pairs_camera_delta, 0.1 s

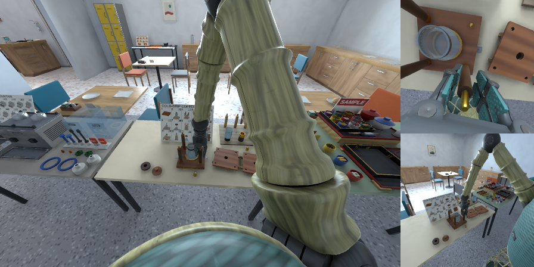R 4 117 834, 2 75 66, 97 13 -18, 34. Base. Head -27 41. Camera 772, 0 -76 -66

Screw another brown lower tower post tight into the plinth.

position x=-1 y=+1 z=+0 rotation rx=-0.5 ry=-20.8 rz=-18.0
